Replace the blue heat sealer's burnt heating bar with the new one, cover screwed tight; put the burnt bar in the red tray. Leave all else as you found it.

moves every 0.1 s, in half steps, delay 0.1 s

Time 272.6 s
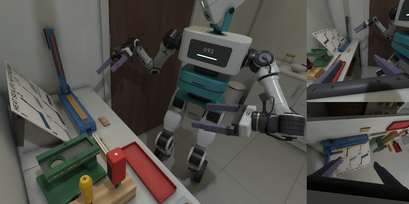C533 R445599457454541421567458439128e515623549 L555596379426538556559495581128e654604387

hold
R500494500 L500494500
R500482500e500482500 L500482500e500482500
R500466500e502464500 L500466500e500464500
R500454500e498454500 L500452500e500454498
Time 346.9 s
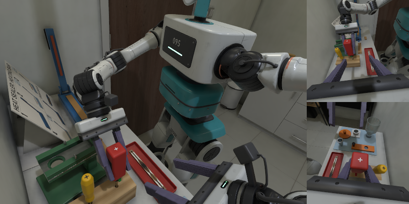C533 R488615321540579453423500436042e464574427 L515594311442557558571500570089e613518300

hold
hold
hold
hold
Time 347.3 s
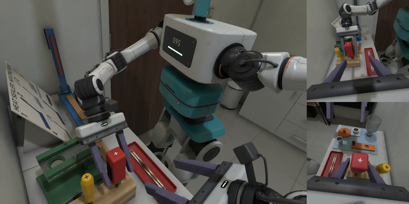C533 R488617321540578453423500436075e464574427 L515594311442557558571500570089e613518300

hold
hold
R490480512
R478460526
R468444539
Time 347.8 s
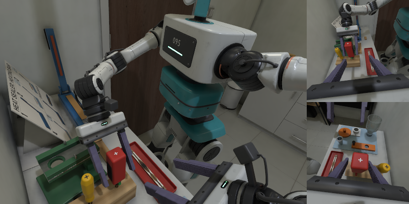C533 R487614323540579453423500436075e462572430 L515594311442557558571500570089e613518300

R461440548500500500540
R454448556500500500540
R452460558502500500540
R459474551502500500540
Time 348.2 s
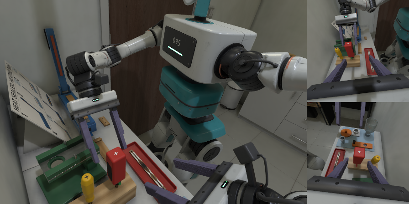C533 R478602334539579452423500436096e455569439 L515594311442557558571500570089e613518300

R469484537500498500521
R483492519
hold
hold
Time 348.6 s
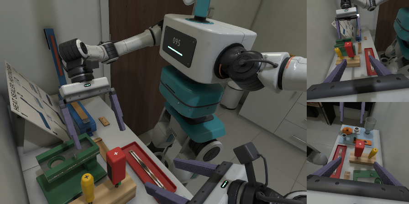C533 R472599340539579453423500436128e453569443 L515594311442557558571500570089e613518300

hold
hold
hold
hold
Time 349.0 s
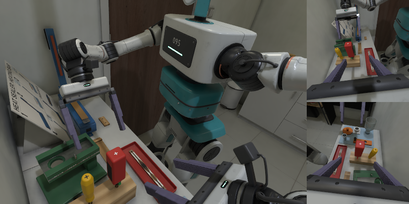C533 R472599340540579453424500436128e453569443 L515594311442557558571500570089e613518300

hold
hold
hold
hold
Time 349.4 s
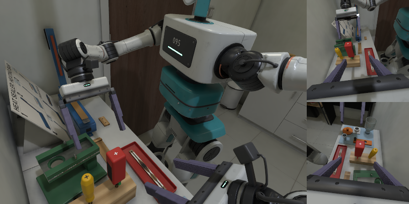C533 R472599340539579453423500436128e453569443 L515594311442557558571500570089e613518300

done
